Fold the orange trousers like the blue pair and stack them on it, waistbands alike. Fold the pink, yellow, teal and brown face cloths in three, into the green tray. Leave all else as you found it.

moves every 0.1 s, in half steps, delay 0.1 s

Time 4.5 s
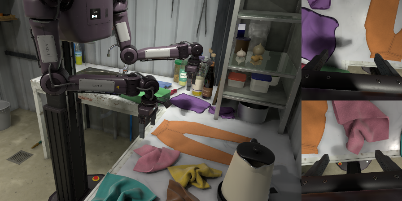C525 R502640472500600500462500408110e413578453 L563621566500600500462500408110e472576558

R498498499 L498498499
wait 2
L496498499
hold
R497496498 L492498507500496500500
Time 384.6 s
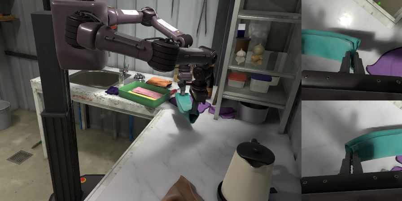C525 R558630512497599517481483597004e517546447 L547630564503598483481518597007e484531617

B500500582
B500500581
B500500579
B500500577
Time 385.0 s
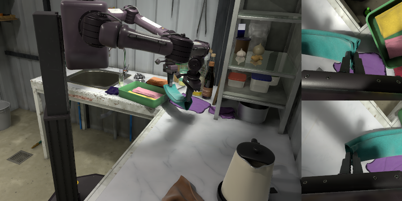C525 R553630547493599515457483589004e529546474 L530630595508598484457518589007e456531630

B500500574
B500500570
B500500566
B500500563
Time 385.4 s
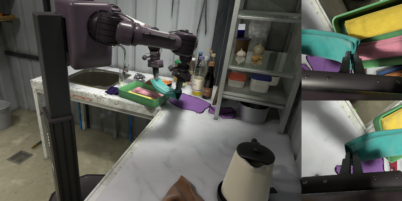C525 R542630577489599513438483577004e535546500 L508630618511598486438518577007e429531636

B500500558
B500500552
B500500547
B500500541
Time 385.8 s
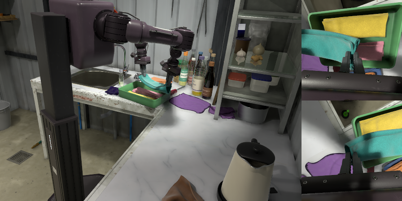C525 R528630598487599511426483565004e535546520 L488630633513598488426518565007e408531636

B500500535
B500500529
B500500522
B500500515
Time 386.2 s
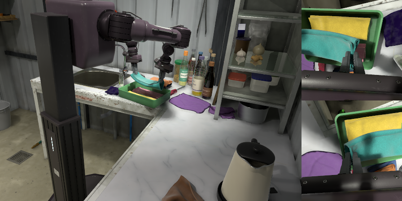C525 R519630609486599510420483557004e534546530 L475630639515598490420518557007e397531635

B500500508
hold
hold
R503500500 L502500501
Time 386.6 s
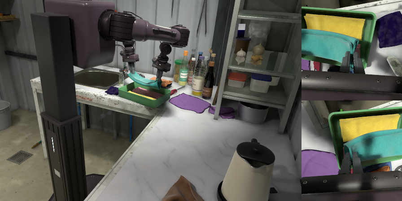C525 R517630611486599509418483555004e534546532 L473630640515598490418518555007e395531634

R511514516501500498500e484492523 L512514517503500500500
R523528533502500497500e472492539 L521528534504500501500
R530534543504500495500 L527534544506500499500
R528536539504500495500 L528536542506500499500
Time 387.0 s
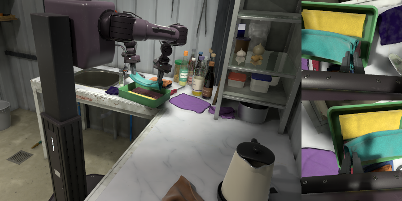C525 R521634616487599510418484556004e529545539 L476634646514599492419516556007e402534633

R517540523504500495500 L518540526504500501500
R508544509504500495500 L508544509506500499500
R503548502501500496500 L503546502506500499500
R502546501501500496500 L502546504
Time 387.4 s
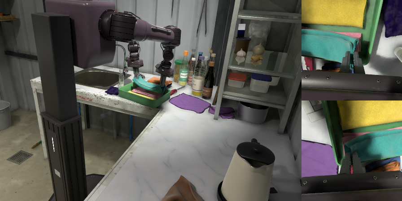C525 R524644621490599512418485556004e523550544 L480644651514599495419515557007e408540631

R502540501 L499540504
R502534497 L500534500
R499530494 L498530499
R499530494 L497530498
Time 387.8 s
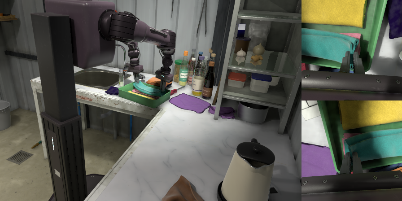C525 R525653622491599512418486555004e518554546 L481653652514599496419514557007e411546629

R501530493 L497530498503498500500
R498526493 L497528498
R499514494 L497516498
hold
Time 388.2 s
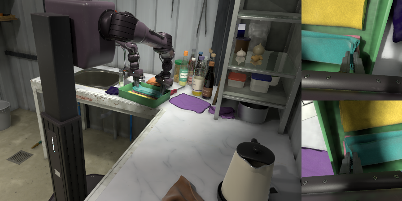C525 R525660622491599512418486556004e514558548 L480660652514599497419514556007e412549627

R498498493
hold
hold
hold
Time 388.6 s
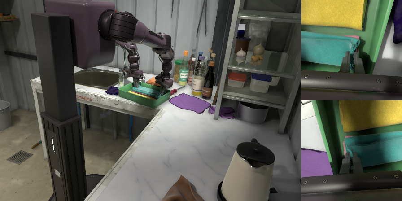C525 R525660622491599512418486556004e514558548 L480660652515599497419514556007e412549627

R496496495
R495496494 L496496499
R495496494
hold
hold
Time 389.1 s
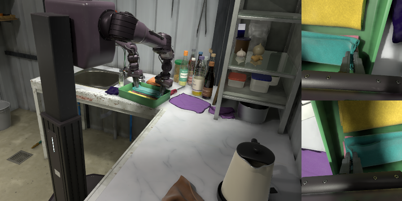C525 R525660622491599512418486556004e515558548 L480660653515599497419514556007e412549627

R501500493498500499500 L497502500500500503500
R502504494498500496500 L496504502502500504500
L497502500
R499498494
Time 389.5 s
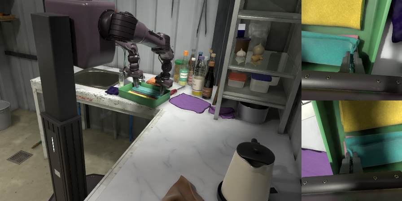C525 R525661622493599511418488556004e513558549 L480661653513599497418512556007e413550627

hold
hold
R498498493500500500520 L500498497500500500517
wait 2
L497498498
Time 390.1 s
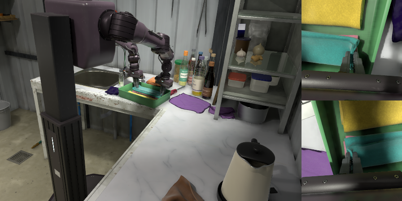C525 R525661622493599512418488556006e513558549 L480661653513599497418512556007e414550627

R498496493
hold
hold
hold
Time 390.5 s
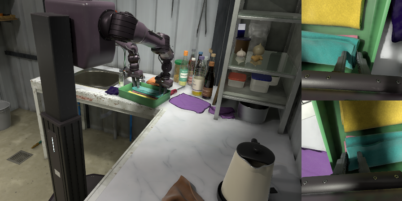C525 R525661622493599511418488556024e513558549 L480661653513599497418512556024e414550627

R501482493497500498500 L497484498503500502500
R502468491495500494500 L493468499505500506500
R499462489 L494462498505500506500
R497462488498500496500 L494462495504500505500
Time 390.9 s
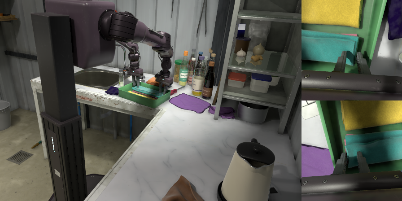C525 R526655622496599509418491556024e516555548 L479655654510600500418508557024e413546628

R497462488496500495500 L496462492502500504500
R495462491 L496462492502500504500
R490462487498500499500 L491464488
R487462480498500499500 L489462484502500501500
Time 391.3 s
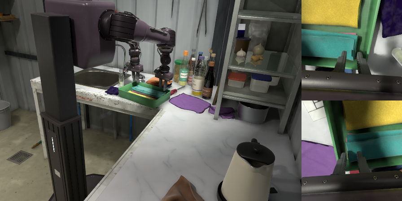C525 R525647620499600508417495556024e521550545 L478647652507600502418505557024e411541629

R486462479497500498500 L487462480502498501500
R487464480 L489464479500500503500
R491478488 L493480487500500503500
R498494493500500500500
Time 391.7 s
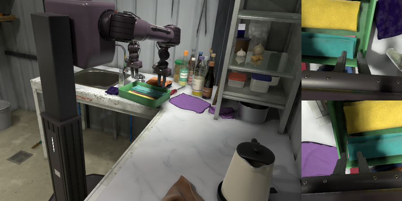C525 R522641617500600506417496556024e525547542 L476641649506600503418503557024e407537631

hold
L498498499
hold
hold
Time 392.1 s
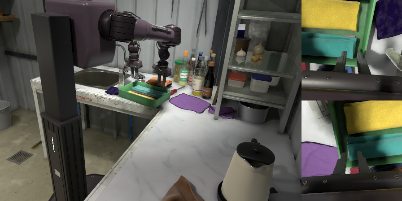C525 R523641617500600506417496556024e525547542 L476641649505600502418503556024e408536631

R498498499 L498498496
hold
hold
hold
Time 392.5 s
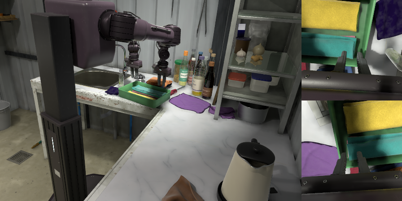C525 R523641617500600506417496556024e525547543 L476641649506600502418503556024e408537631

R500498490502508501514 L505498491498486499514e511502496
R504496485503516500500 L509496485496470499500e515506494
R507494481503520500500 L511494483494464498500
R506494482503520502500 L511496483494464498500
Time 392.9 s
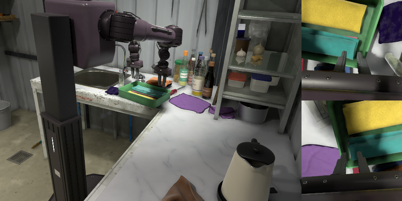C525 R524640615501600508423495564038e528547539 L478640647507600501409506540024e408537631

R506498482503520502500 L509498482493466499500
R505496484502518501500 L511496483493466499500
R505496484502518501500 L511496483494464498500
R505496484502518501500 L509496485496464499500
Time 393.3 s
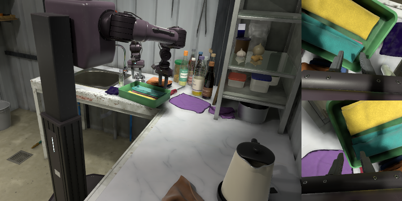C525 R525640612500600509434493575038e531548535 L481640644508600497401508514038e409540630

R506496482502520501500 L509496485496466499500
R506494482503520502500 L512496481494466498500
R506496482503518502500 L511496483494466498500
R505496484503518500500 L512496484494464498500
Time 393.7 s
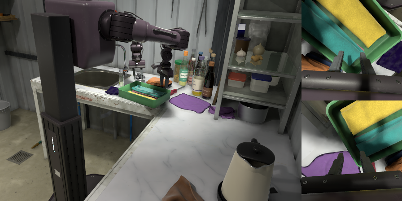C525 R527639608500599511446491583038e534549530 L483639640510599496401509487038e409542630

R505496484503518500500 L511496483493464499500
R505496484502518501500 L509496485493466499500
R507496485502520501500 L511496486496466499500
R507494485503520502500 L509496485496464499500
